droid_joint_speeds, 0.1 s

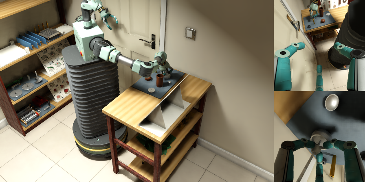R joints 71 54 -86 99 -129 66 61, 573 -266 872, 38 22 -90, -82 53 -22, 26, tips 0 -21 133, 17 10 133, -19 11 133. L joints 5 66 35 136 -92 106 -120, 302 276 1131, 26 -72 -64, -79 -54 29, 90, tips 0 53 147, 46 -26 147, -46 -26 147. Torso joints 387. Base. Camera -385 -1853 2183, 31 71 -63, 91 -41 -2

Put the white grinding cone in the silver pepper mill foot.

[-0.02, -0.01, 0.00, -0.01, -0.01, -0.02, 0.01, 0.83, 0.000, -0.011, 0.002, 0.000, 0.000, 0.000, -0.003, 0.013, 0.007, 0.00, 0.00, 0.00, 0.00, 0.00, 0.00, 0.00, 0.37, 0.000, 0.000, 0.000, 0.000, 0.000, 0.000, 0.000, 0.000, 0.000, 0.000, 0.000, 0.000, 0.00]
